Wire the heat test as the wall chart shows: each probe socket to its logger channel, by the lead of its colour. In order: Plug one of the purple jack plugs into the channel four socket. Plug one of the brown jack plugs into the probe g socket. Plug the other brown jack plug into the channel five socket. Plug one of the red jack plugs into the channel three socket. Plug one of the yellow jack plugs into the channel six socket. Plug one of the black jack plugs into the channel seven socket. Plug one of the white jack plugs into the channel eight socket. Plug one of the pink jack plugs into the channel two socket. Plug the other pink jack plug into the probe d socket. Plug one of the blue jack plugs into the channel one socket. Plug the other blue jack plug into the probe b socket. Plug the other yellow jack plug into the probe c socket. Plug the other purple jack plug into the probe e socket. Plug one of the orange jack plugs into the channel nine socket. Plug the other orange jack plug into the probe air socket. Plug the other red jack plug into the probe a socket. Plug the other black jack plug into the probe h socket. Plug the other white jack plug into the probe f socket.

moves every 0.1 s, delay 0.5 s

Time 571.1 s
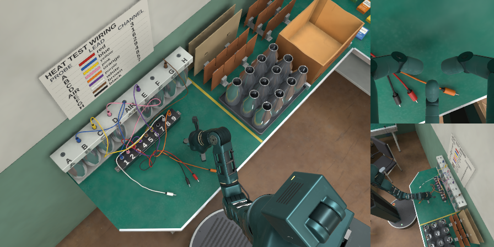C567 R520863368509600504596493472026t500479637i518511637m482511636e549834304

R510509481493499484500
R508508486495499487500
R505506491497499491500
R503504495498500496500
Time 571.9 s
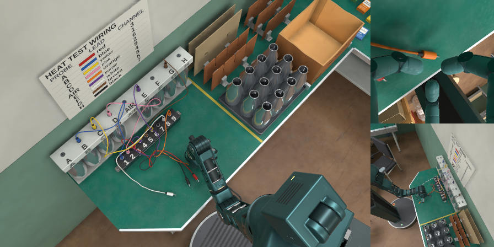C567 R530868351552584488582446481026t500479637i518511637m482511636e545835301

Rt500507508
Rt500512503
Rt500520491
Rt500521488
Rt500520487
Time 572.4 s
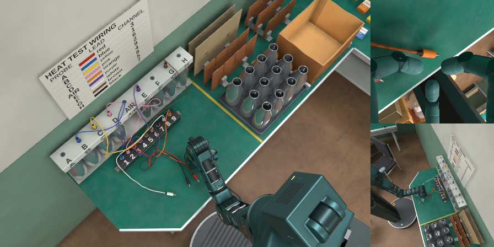C567 R531868350553584488582445481026t500479637i518511637m482511636e544835301

Rt500518485
Rt500517483
Rt500515484
Rt500513485
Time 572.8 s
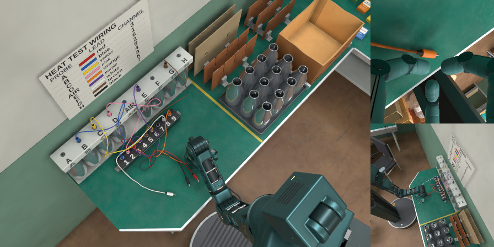C567 R531868350553584488582445481015t500495637i518511637m482511636e544835301

hold
hold
R500508500
R500516500500501500500t500501500
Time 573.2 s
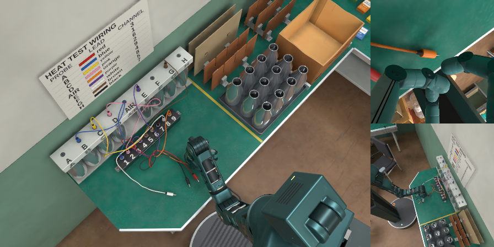C567 R531868350553584488582446481024t500519618i518511637m482511636e544835301

R501519500
R501519500500501500500
R500517499
R500514499t500499498
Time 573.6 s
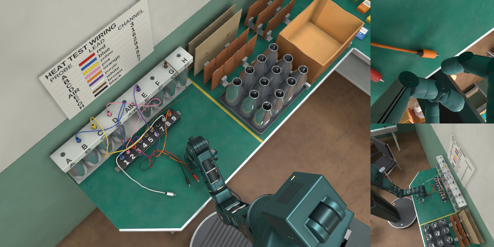C567 R531868350553584488582446481031t500529606i518511637m482511636e545835300

R500508500
hold
hold
Ri493496502m507496502
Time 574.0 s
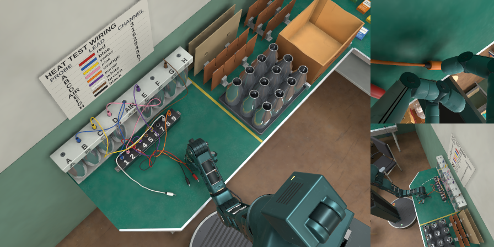C567 R531877350553584486581445480032t500530607i518511637m482511636e546835298

Rt500500501
hold
Rt500501502i497498501m503498501
Ri500499501m500499501
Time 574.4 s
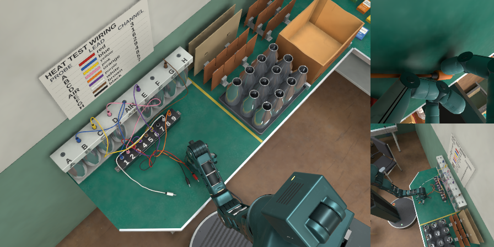C567 R531879350553584487581445480031t500529605i518511636m482511636e546836298

Ri501499502m499499502
Rt500499498i502499502m498499502
hold
hold
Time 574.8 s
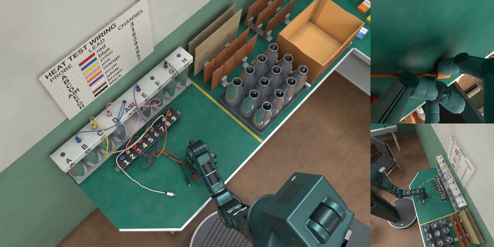C567 R531879350553584487581445480025t500529605i514508639m486508638e546835298

R500494500
R500485500
R500481500
R500482500500501500500t500501501
R500489500
Rt500501502
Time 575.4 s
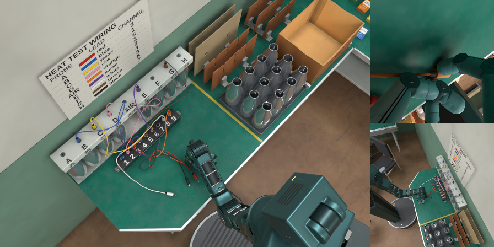C567 R531878350553584487581445480025t500529605i514508639m486508639e546835298

R500500500t500500501
Rt500499498
Rt500489511i493496496m507496496
Rt500463529i497499496m502499496
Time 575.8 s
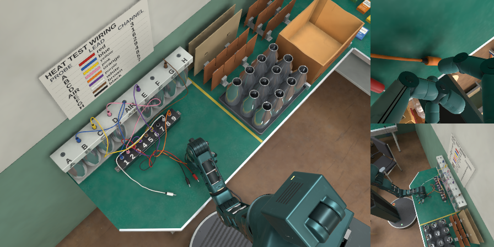C567 R531871350553584487581446479026t500529605i515509641m485509641e545835300

R500499500t500454529i503502497m497502497
R500497500i507504498m493504498
R500496500t500482505m494503499
R500496500t500492501i503502500m497502500
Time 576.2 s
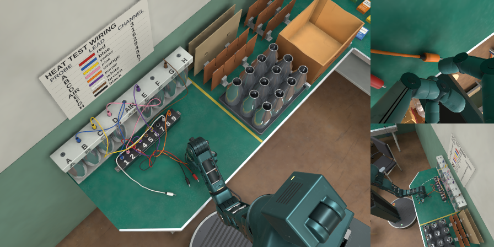C567 R531871350553584486581445479026t500529605i515509641m485509640e545835300

R500496500
R500496500
hold
hold
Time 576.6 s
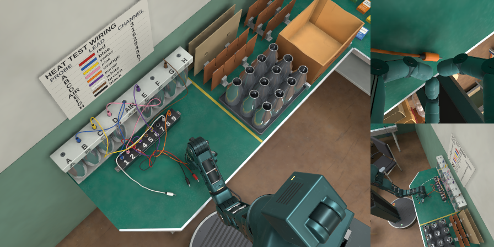C567 R531870350553584486581445479019t500484636i516509636m484509636e545835300

R500500500
hold
hold
Rt500507508
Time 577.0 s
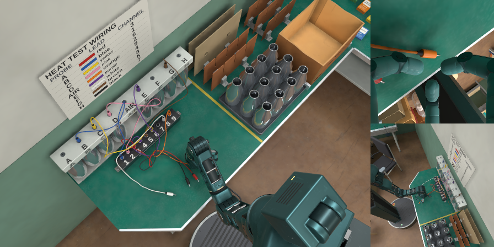C567 R531868350553584487581446479026t500479636i518510637m482510636e545835301

Rt500508507
Rt500516498
Rt500521488
Rt500521487
Rt500519486
Rt500517484
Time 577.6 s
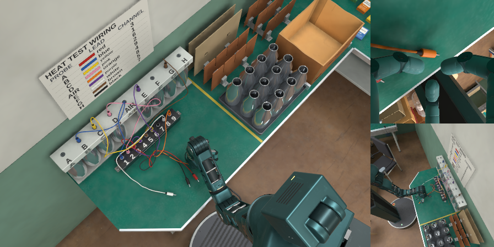C567 R531868350553584486581445479023t500483643i518510637m482510636e544835301

Rt500516484
Rt500514485
Rt500511488
hold
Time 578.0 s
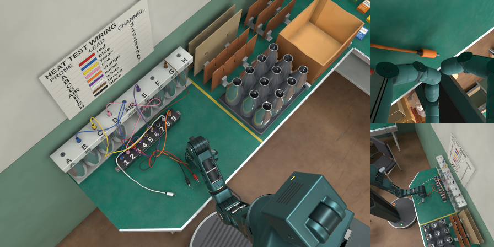C567 R531868350553584486581445479017t500508629i518510637m482510636e544835301

Rt500503497
R500501500
R500507500
R500514500
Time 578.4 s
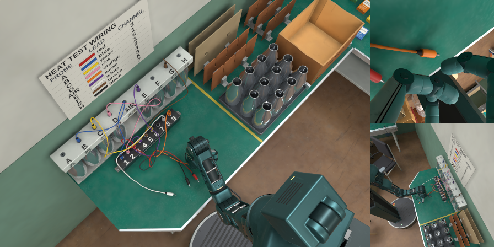C567 R531868350553584486581445479029t500527610i518510637m482510636e545835301

R500518501
R500519501t500499498
R500517500t500499497
R500513500501501500500
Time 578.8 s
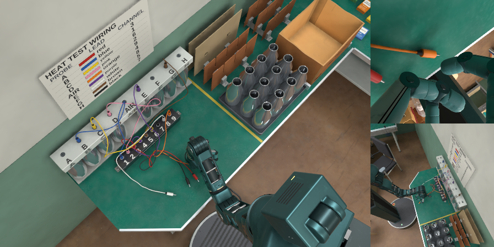C567 R531869350553584486581445479031t500530607i518510637m482510636e545835300

R500507500
hold
Rt500500501
Rt500501502
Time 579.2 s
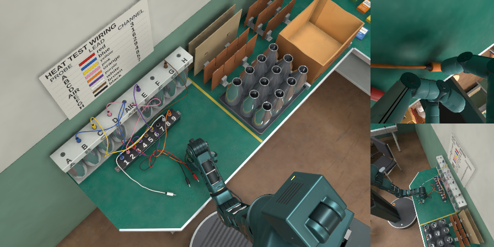C567 R531877350553584486581445479031t500529605i518510637m482510636e546835299

Rt500501502
Rt500501502i498499501m502499501
Rt500500501i493496502m507496502
Rt500499498i489493493m511494493
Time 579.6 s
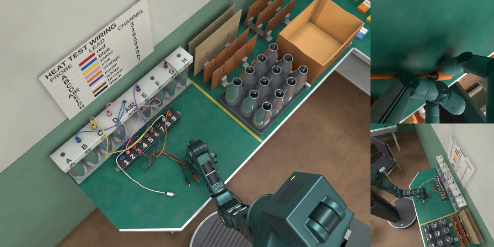C567 R531879350553584486581445478031t500529604i518510637m482510636e546835298

R500501500i488493490m512493490
Ri490495491m509495491
Ri492496494m508496494
Ri492496495m508496495
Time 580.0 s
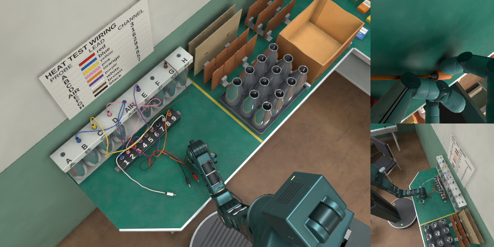C567 R531879350553584486581445478029t500530607i517510638m483510637e546835298

Rt500500501i492496495m508496495
Ri492496495m508496495
hold
hold
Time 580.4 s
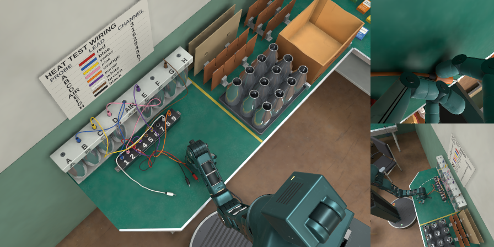C567 R531879351553584486581445478022t500529604i512507634m487507634e546836298

R500490500
R500481500
R500480500
R500483500
R500490500
hold
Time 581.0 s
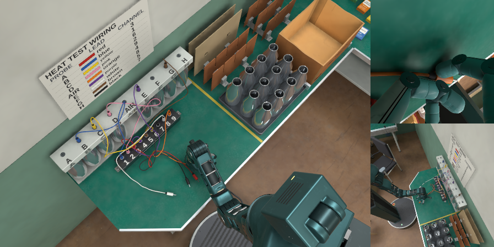C567 R531878350553584486581445478022t500529605i512507635m487507635e546835298

hold
hold
R495492504501500503500
R489484509503501507500
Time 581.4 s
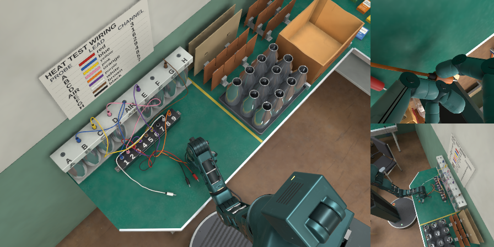C567 R531871351553584487581446478022t500529605i512507635m487507635e545835300

R483479514505501511500
R479477517506501515500
R476476520507502516500
R476476520507502516500
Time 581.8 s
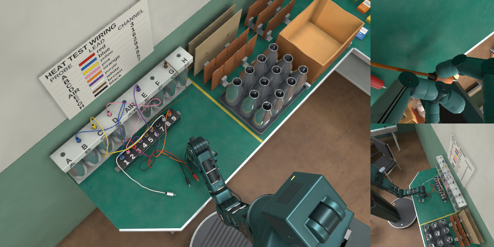C567 R530869351551585487582447478022t500529605i512507635m487507635e545835301

R475476520508502517500
R475476519508501517500
R476475519507501517500
R476474519507502517500
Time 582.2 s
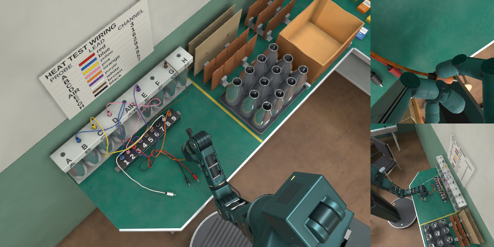C567 R521860359533594494590467472022t500529605i512507635m487507635e543833306

R476474518508502517500
R476475518508501517500
R476474518507501517500
R476474517507501517500
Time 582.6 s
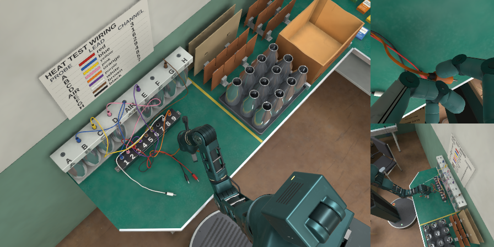C567 R509849368508600505594494468022t500529605i512507635m487507635e542830311

R476474517507501518500
R477474517507502518500
R477474517507502517500
R476473516507501517500
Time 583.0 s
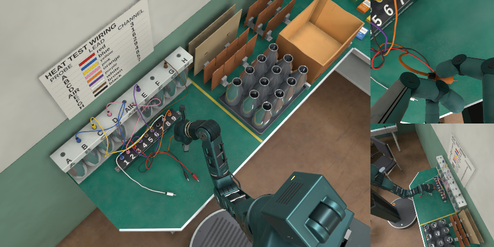C567 R497837376483597516592522466022t500529605i512507635m487507635e542829315

R475473516507501518500
R474474517507502518500
R472475517506502517500
R471475517506502517500
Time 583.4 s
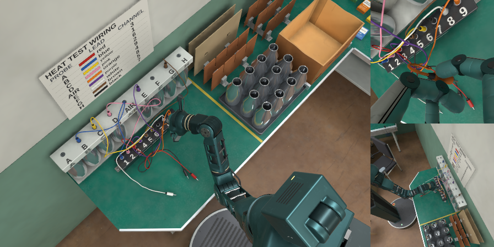C567 R485824385456585528580551469022t500529605i512507635m487507635e542827317

R469476517507502518500
R467477517506503518500
R463479518505505518500
R460481518505506517500
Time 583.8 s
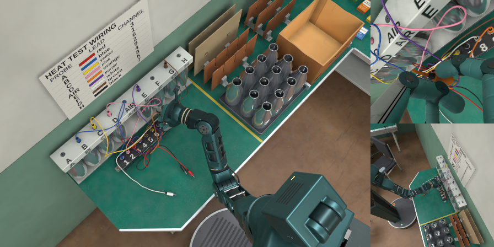C567 R474813392439571535565571472022t500529605i512507635m487507635e540826319

R459485517504506514500
R460491516502506511500
R468498513501504507500
R477504509
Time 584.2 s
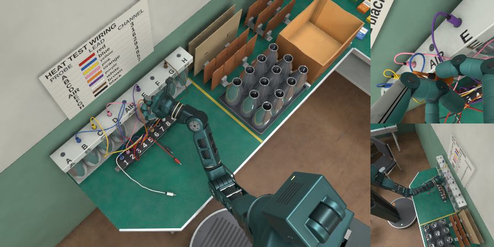C567 R458802400424549544542587476022t500529605i512507635m487507635e535824321

R486509504
R493512501
R498514498
R500514497
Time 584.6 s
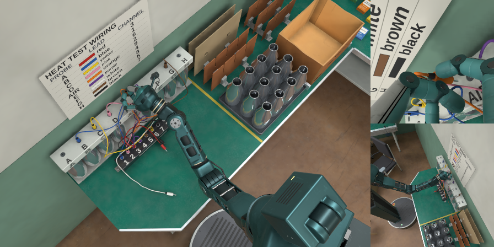C567 R442798407421534551526594476022t500529605i512507635m487507635e526819323

R501513498
R502511498
R502509498
R501508499
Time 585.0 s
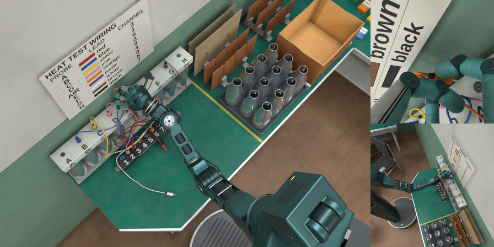C567 R438803408421534551525594477022t500529605i512507635m487507635e525818323

R501508499
R501508499
R501505499
hold
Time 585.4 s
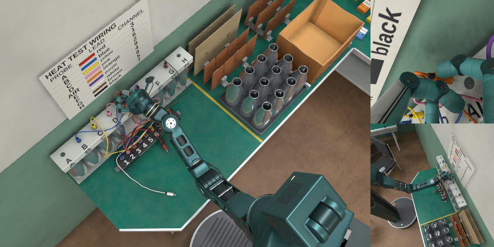C567 R438808408421534551525594477022t500529605i512507635m487507635e526820322

hold
hold
R500501501
hold
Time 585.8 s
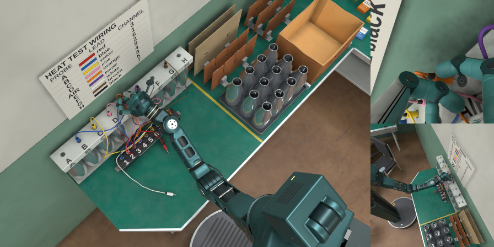C567 R439811407421534551525594477022t500529605i512507635m487507635e526820321

R500502501
R500504501
R501505500
R502506499500500498500
R502506498500500497500
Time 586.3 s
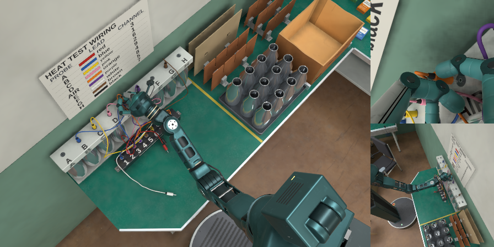C567 R439811407421534551525594477022t500529605i512507635m487507635e527820321

R502507499499500497500
R501508500499500497500
R500509500
R500507500
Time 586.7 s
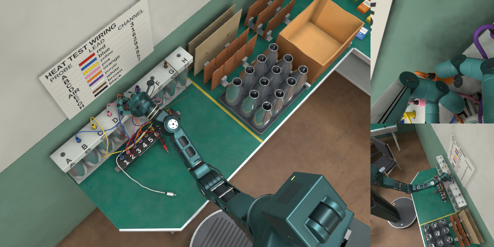C567 R439812407421534551526594477022t500529605i512507635m487507635e527821321

R500507500t500500498
Rt500500499
R500506500
Rt500500501
